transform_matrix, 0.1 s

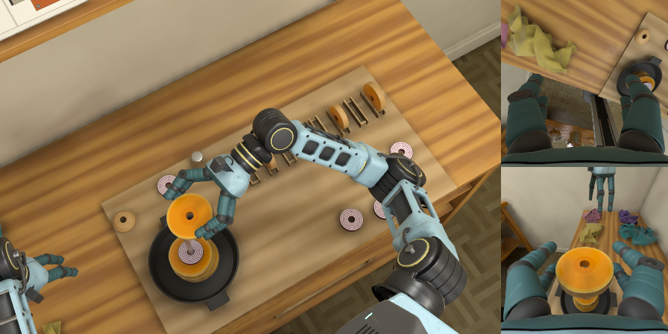R 477 -77 315, 19 92 -35, 98 -20 0, 77, tips 19 -47 131, 19 47 131, -19 49 131, -19 -49 131. L 597 203 293, 0 0 -100, 0 -100 0, 112, tips 19 66 131, 19 -66 131, -19 -66 131, -19 66 131. Base. Camera 145 127 1408, 25 -29 -92, -78 -62 -2
right matrix: 0.075 0.979 0.190 0.477 0.339 -0.204 0.919 -0.077 0.938 -0.005 -0.347 0.315; gripper: 0.077; thumb: 0.019 -0.047 0.131; index: 0.019 0.047 0.131; middle: -0.019 0.049 0.131; ring: -0.019 -0.049 0.131
left matrix: 1.000 0.002 -0.003 0.597 0.002 -1.000 0.001 0.203 -0.003 -0.001 -1.000 0.293; gripper: 0.112; thumb: 0.019 0.066 0.131; index: 0.019 -0.066 0.131; middle: -0.019 -0.066 0.131; ring: -0.019 0.066 0.131
base: 0.000 0.000 0.000

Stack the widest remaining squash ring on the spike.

right matrix: 0.041 0.980 0.195 0.482 0.213 -0.199 0.957 -0.059 0.976 0.003 -0.217 0.305; gripper: 0.078; middle: -0.019 0.033 0.131; ring: -0.019 -0.033 0.131
left matrix: 1.000 0.002 -0.002 0.596 0.002 -1.000 0.000 0.203 -0.002 0.000 -1.000 0.293
